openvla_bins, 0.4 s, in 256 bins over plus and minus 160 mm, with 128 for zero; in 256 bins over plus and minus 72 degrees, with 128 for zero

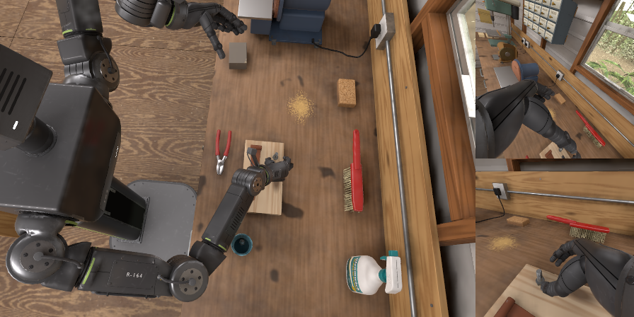R 131 5 1004, 3 -31 95, 100 5 -2, 38, tips 13 14 104, 20 64 105, 5 65 105, -9 34 56, -18 33 50. L -12 -255 652, 68 63 39, -44 77 -46, 81, tips 13 10 103, 18 -89 104, 3 -89 105, -11 -90 102, -24 -88 86. Camera 1020, 0 -34 -94

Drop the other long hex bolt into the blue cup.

130 120 145 128 128 128 81 128 132 128 128 122 128 128 123 128 128 128 128 128 128 128 128 128 128 128 128 128 255 128 128 128 128 128 128 128 128 128 128 128 128 128 128 128
